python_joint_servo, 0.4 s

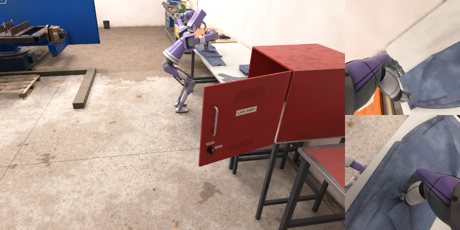R joints 136 -6 -94 92 99 -86 7, 376 120 839, 0 -61 -79, 0 79 -61, 0, tips 17 51 120, 20 61 126, 4 54 124, -12 52 122. L joints 67 132 -20 107 129 -64 0, 386 439 1051, -11 0 -99, -99 0 11, 52, tips 14 -13 124, 21 -80 126, 4 -80 125, -13 -80 122. Torso joints 260. Base. Camera -580 -3186 1742, 13 86 -50, 99 -14 0
right.servo_j([2.375, -0.096, -1.633, 1.612, 1.736, -1.494, 0.129])
right.gripper.move(0.000)
right.move_thumb(0.017, 0.051, 0.120)
right.move_index(0.020, 0.061, 0.126)
right.move_middle(0.004, 0.054, 0.124)
right.move_ring(-0.012, 0.052, 0.122)
left.servo_j([1.165, 2.303, -0.344, 1.865, 2.254, -1.110, -0.004])
left.gripper.move(0.052)
left.move_thumb(0.014, -0.013, 0.124)
left.move_index(0.021, -0.080, 0.126)
left.move_middle(0.004, -0.080, 0.125)
left.move_ring(-0.013, -0.080, 0.122)
torso.move(0.260)
base.move(0.000, 0.000, 0.000)

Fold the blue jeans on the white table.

right.servo_j([2.372, -0.084, -1.628, 1.628, 1.726, -1.479, 0.134])
right.gripper.move(0.015)
right.move_thumb(0.015, 0.031, 0.125)
right.move_index(0.021, 0.058, 0.124)
right.move_middle(0.004, 0.060, 0.125)
right.move_ring(-0.012, 0.060, 0.122)
left.move_thumb(0.015, -0.013, 0.124)
left.move_index(0.021, -0.081, 0.126)
